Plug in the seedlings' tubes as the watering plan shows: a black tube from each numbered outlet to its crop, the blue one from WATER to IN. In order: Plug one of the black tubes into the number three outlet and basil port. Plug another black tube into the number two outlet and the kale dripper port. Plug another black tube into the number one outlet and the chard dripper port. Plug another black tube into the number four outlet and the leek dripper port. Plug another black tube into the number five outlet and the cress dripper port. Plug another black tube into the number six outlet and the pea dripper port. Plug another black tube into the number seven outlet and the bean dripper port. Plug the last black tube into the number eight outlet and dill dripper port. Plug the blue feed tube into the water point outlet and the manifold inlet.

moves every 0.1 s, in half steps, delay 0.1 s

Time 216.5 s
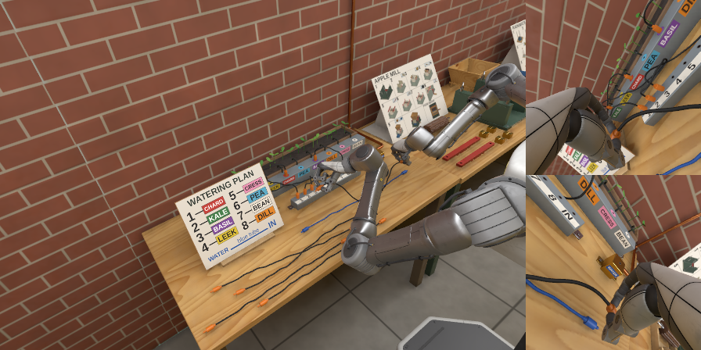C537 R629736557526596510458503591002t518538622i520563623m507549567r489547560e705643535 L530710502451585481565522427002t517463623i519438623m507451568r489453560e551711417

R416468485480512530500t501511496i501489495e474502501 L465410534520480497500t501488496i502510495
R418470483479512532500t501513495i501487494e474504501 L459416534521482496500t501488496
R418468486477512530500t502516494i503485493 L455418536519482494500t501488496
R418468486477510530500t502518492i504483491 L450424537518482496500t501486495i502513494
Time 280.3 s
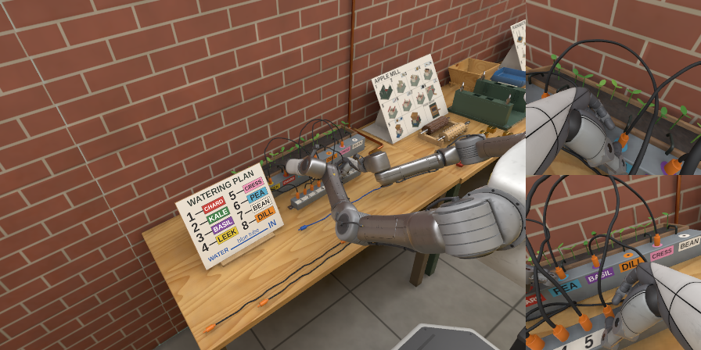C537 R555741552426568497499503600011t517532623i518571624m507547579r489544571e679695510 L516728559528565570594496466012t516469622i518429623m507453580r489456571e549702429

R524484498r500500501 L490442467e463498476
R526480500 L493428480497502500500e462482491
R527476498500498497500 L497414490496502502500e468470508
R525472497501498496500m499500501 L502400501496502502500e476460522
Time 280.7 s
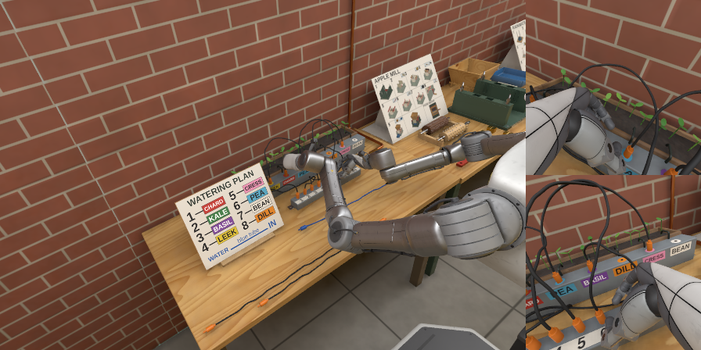C537 R560738552427568497499503600011t517532623i518571624m507547580r489544571e683694511 L515716555528566569594496465012t516469622i518429623m507453580r489456571e543702425

R521466496502498494500 L505394509496502502500e478450531
R518462493502498491500 L507388513498502503500e482442537
R512456491503496490500 L506388512496502505500
R506456489504496488500 L504400508495502504500
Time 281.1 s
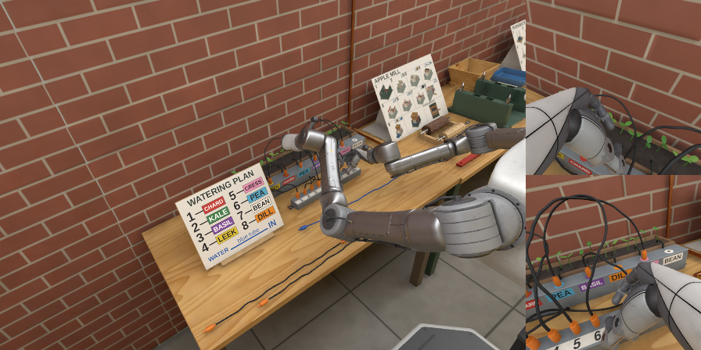C537 R565730551431572497497501600011t516532623i518571624m506547580r489544572e688686516 L516691557527569567593498464012t516469622i518429623m507453580r489456571e538690432

R503460490504496485500e489454524 L502420501496502502500
R500466490503496487500 L499440494498502503500
R498472493502496491500 L498458493
R498482493502498494500 L498474493
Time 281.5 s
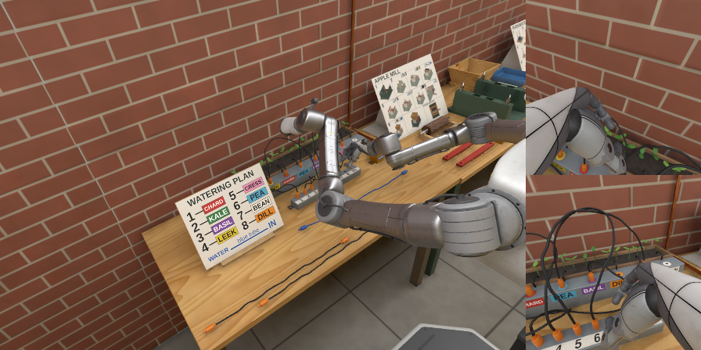C537 R565723550437578497494499600011t516532623i518571624m506547580r489544572e687678520 L516678557527571565593499463012t516469622i518429623m507453580r489456571e535683435

hold
L500496497
hold
hold
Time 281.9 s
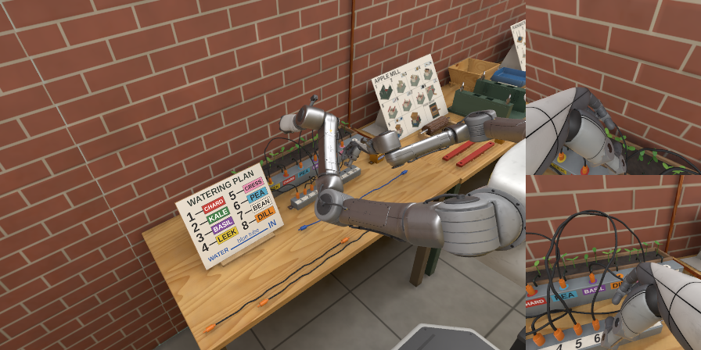C537 R565722549438579497494499600011t516532623i518571624m506547580r489544572e687677520 L515676557527571565593499463012t516469622i518429623m507453580r489456571e535682435

hold
Re496522489
Re496540482
R501496496e494532485 L499494494499500502500
R499488494501500496500e491508495 L495488486
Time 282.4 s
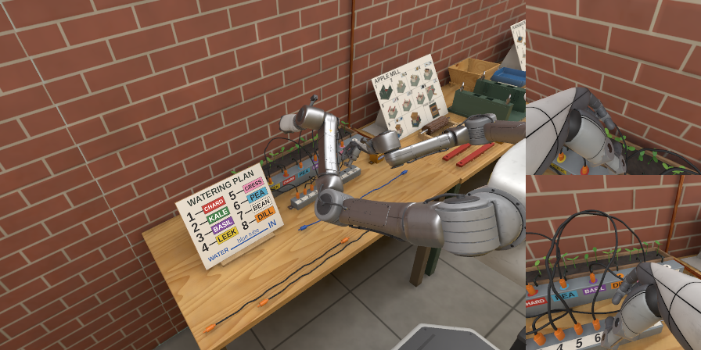C537 R565722549438579497494499600011t516532623i518571624m506547580r489544572e687681518 L515676557527571565593499463012t516469622i518429623m507453580r489456571e535682435

R496476492503498492500 L491480478496502502500
R496466489504496488500 L487474467495502504500
R493456487504496485500 L481468453494504505500
R491448485505494481500 L468476430491504508500e457498464
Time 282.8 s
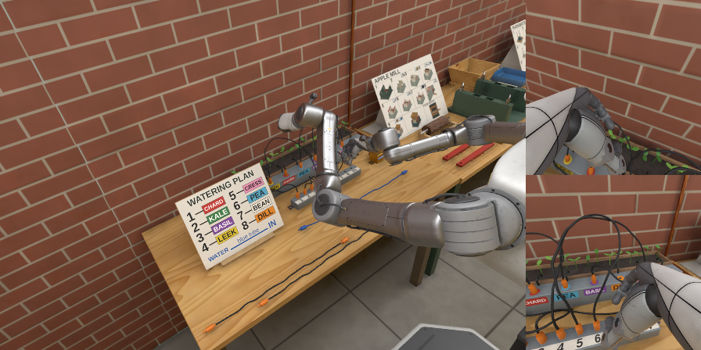C537 R565717548444583498492497600011t517532623i518571624m506547580r489544572e684678520 L513672552525573563593500462012t516469622i518429623m507453580r489456571e531681432

R489444481507494478500 L457482411488506509500e449502448
R489444479507494478500 L453488401488506509500e450506441
R487452475506494479500 L452488398488506509500e452506438
R488464470506494479500 L454490399488506509500e453504436
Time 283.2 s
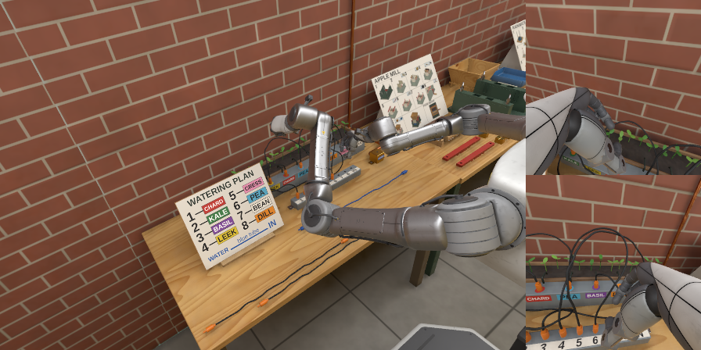C537 R563706544456590500487494599011t516532623i518571624m506547580r489544572e677667523 L504669533522579557591504459012t516469622i518429623m507453580r489456571e520683420

R486472466506494479500 L456488400487506507500
R484482462506494479500 L456490400485506509500
R480494457506496479500e445476496 L454490399487506510500
R479504451505496481500e443482492 L454490399488506509500
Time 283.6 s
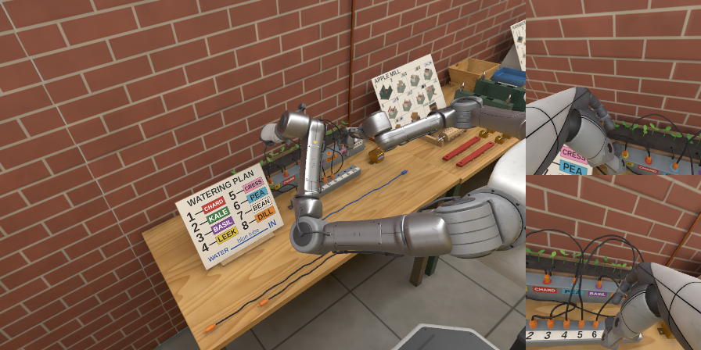C537 R560702537470595502482492598011t516532623i518571624m506547580r489544572e667661524 L494667512518585549589506455012t516469622i518429623m507453580r489456571e511683405

R477510447505496481500 L456488400487506507500
R477518445505494481500 L456488400485506509500
R477524442503494482500e441494482 L456490400487506510500
R477524442505496484500e439488481 L456490400487504510500
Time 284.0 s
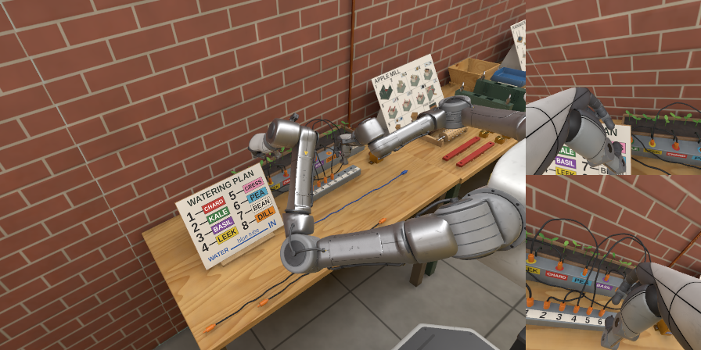C537 R556705528482598505478491597011t516532623i518571624m506547580r489544572e658661521 L485666493515590541587508452012t516469622i518429623m507453580r489456571e506682393

R477522442505496484500e437494477 L456488400488504509500
R477524442505496484500e436502471 L457488401488506509500
R477524442505494484500 L457490401485506509500
R478522443505494484500 L459488403485506509500
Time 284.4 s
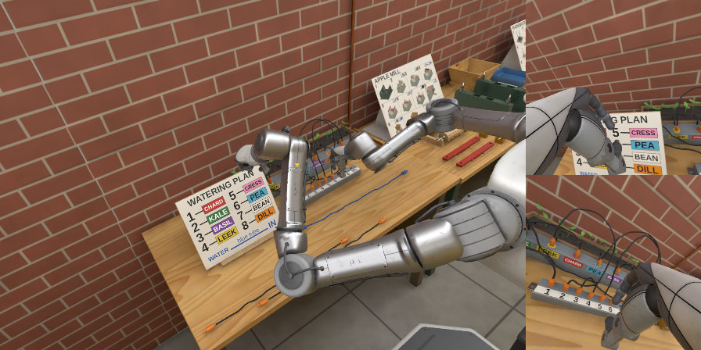C537 R550711514496600508473491596011t517532623i518571624m506547580r489544572e642660515 L473664469509594532584511447012t516469622i518429623m507453580r489456571e500678371

R479524441505496481500 L459492406487506510500
R481524443505496481500 L459502408487506510500
R483524444506494482500e440494459 L460518414485506513500
R486522446505494484500e444484462 L463534421482506514500
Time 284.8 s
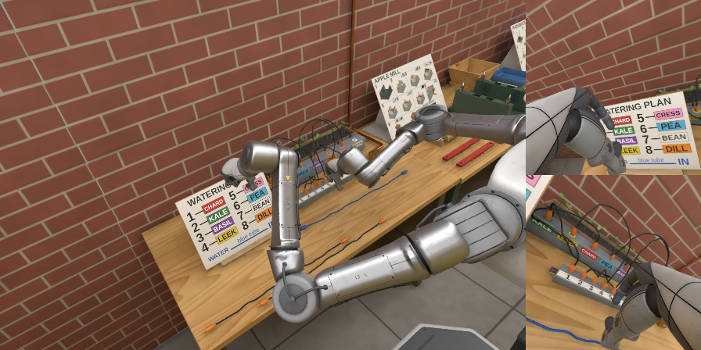C537 R546717501509599512469492595011t516532623i518571624m506547580r489544572e629660507 L463664448502597523581512443012t516469622i518429623m507453580r489456571e500676354

R492522448505494481500 L464548429481508515500
R496520449505494481500 L464564435478508519500
R498520450505494481500 L466574439477510520500
R502520451506494479500 L468578440477510520500
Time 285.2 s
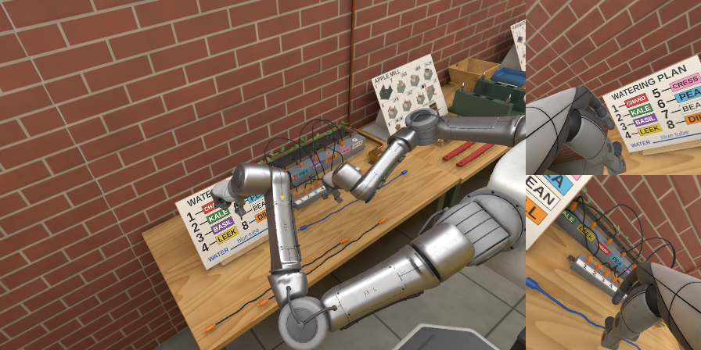C537 R544722490523596517463492593011t516532623i518571624m506547580r489544572e620660498 L454677432491599508576512436012t516469622i518429623m507453580r489456571e504678340

R505520454507494480500 L468578440477510520500
R508520453506494479500 L468578440477510520500
R510518455506494479500 L468580440477510520500
R509518456507494478500 L468580440477508520500
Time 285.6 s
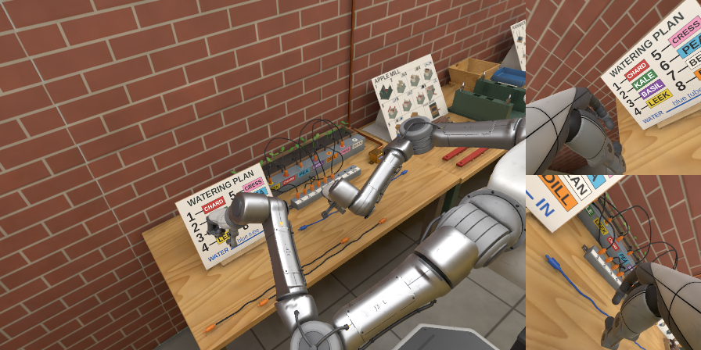C537 R545726482535591522459494591011t516532623i518571624m506547580r489544572e614662492 L447692420478597494569511429012t516469622i518429623m507453580r489456571e508680331

R509520456506494479500 L468580440477508520500
R509520456506496479500e469506448 L468580440477510520500
R509522459506496482500 L468580440477510520500
R508522463505496484500 L466580439477510520500
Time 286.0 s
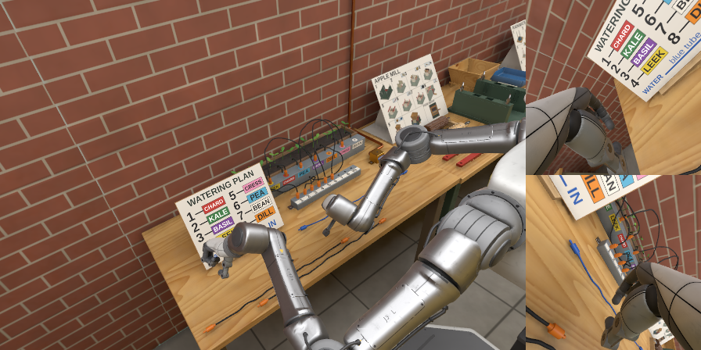C537 R547731472549582528454497589011t517532623i518571624m506547580r489544572e607664479 L438712405462590478562507422012t516469622i518429623m507453580r489456571e515684320

R508522470504496485500 L469580441477510520500
R505518476504496488500 L471578445480510520500
R506514482502496491500 L475570453482508517500
R507512485502498494500 L482558464487506513500
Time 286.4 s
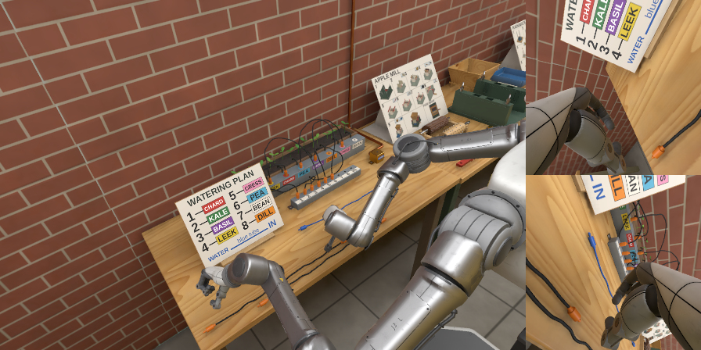C537 R548735466557576532451499587011t516532623i518571624m506547580r489544572e604667472 L430729392448579468555502417012t516469622i518429623m507453580r489456571e521689316

R505510491e499520482 L490544474491504508500
R504508495e500518487 L495528486
R504506498e502514491 L501514496498500503500
R503502500500500500500 L503504500
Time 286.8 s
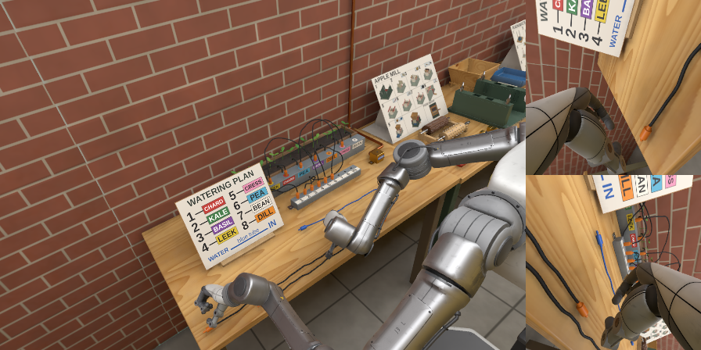C537 R548738464558574533451500587011t517532623i518571624m506547580r489544572e604670470 L427737388444575465553500415012t516469622i518429623m507453580r489456571e523692316

L503498500
hold
hold
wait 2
R506496502 L503494502
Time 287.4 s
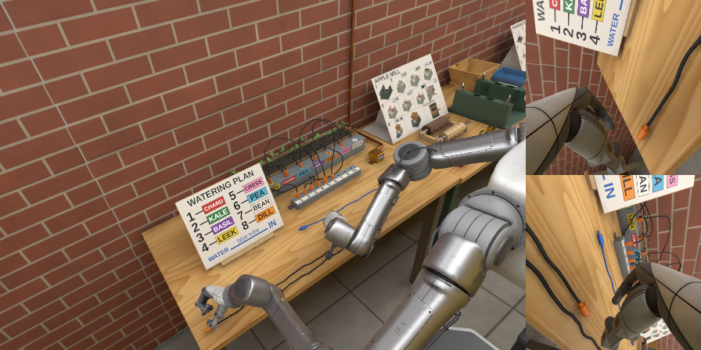C537 R548738464558574533451500587011t517532623i518571624m506547580r489544572e604671470 L427738388443574464553500415012t516469622i518429623m507453580r489456571e523693316

hold
R504498501
hold
hold
R503504500500494500500 L503504500502500501500
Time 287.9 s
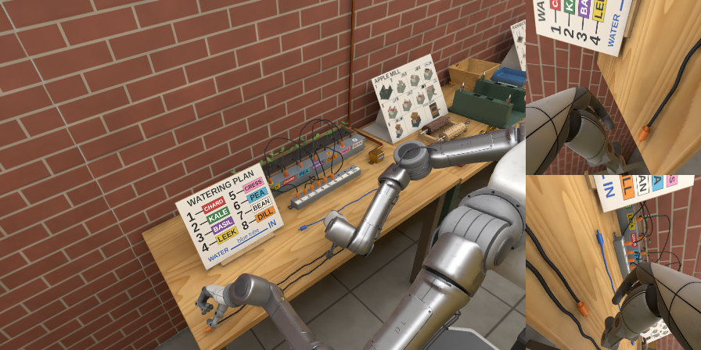C537 R549738464558574533451500587011t517532623i518571624m506547580r489544572e604671470 L427738388443574464553500415012t516469622i518429623m507453580r489456571e523693317

R504514498502488501500 L503514500
R504526498503482502500 L504526498503500502500
R504534498504478501500 L504536498505500504500
R506538499504478501500 L503540500
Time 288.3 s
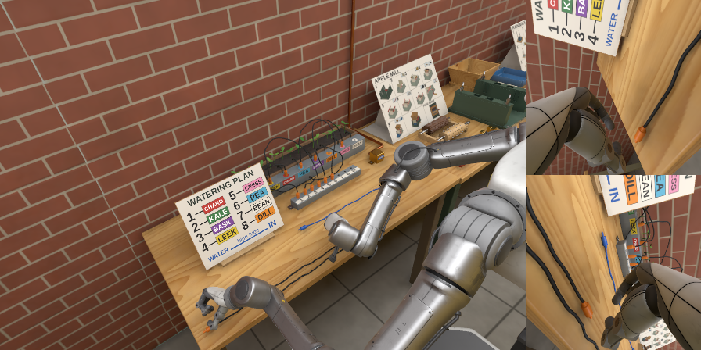C537 R549742465554574540442498582011t517532623i518571624m506547580r489544572e605672471 L427742388442574466553502415012t516469622i518429623m507453580r489456571e526697318

R505538496503480502500 L503538500503500502500
R504534498500486503500e510526497 L504532501
R504526498500494503500e510534493 L504524498
R503518500e510530490 L503516500
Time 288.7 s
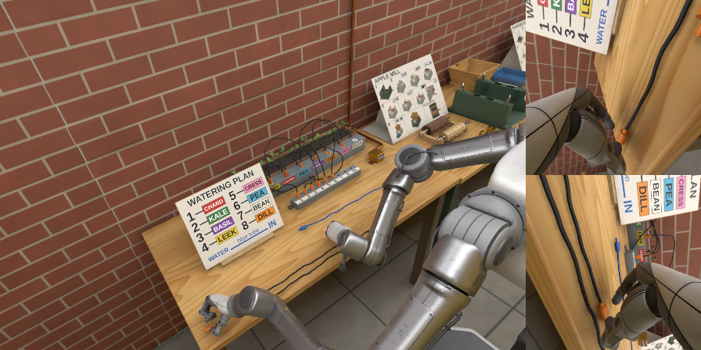C537 R549750465548574548433496574011t517532623i518571624m506547580r489544572e608678471 L427750388442574467553504415012t516469622i518429623m507453580r489456571e529702320

R503514500e509524489 L503510500
R503508500e507522490 L503506500
R504506501e505518494 L501504498
R503506500e502512494
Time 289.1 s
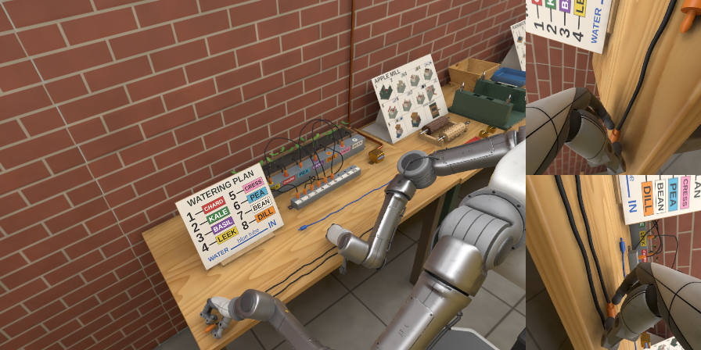C537 R549752465548574548433496574011t517531622i518571624m506547580r489544572e609682470 L427753388442574467553504415012t516469622i518429623m507453580r489456571e529703321

R503506500
Rt500502500i499498500 Lt500499500i500501500
Rt501505500i500495500 Lt500496500i500505500
hold
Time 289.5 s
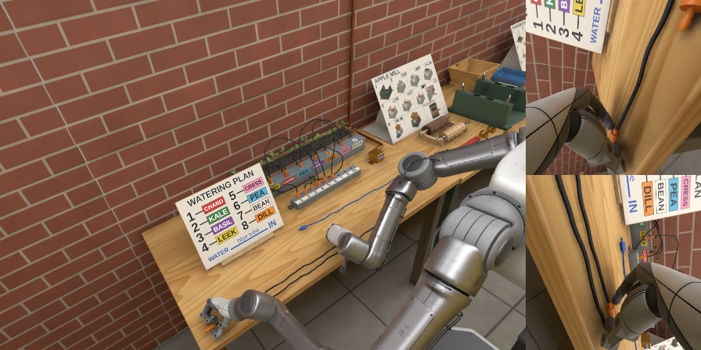C537 R549752465548574548432496574011t516531622i518571624m506547580r489544572e609682470 L427753388442574467553504415012t516469622i518429623m507453580r489456571e529703321

Ri501495500 Lt501496500i501505500
Rt501505500i501495500 Lt501496500i501505500
Rt500501500i500495500 Lt501496500i501505500
Ri500495500 Lt500496500i500505500
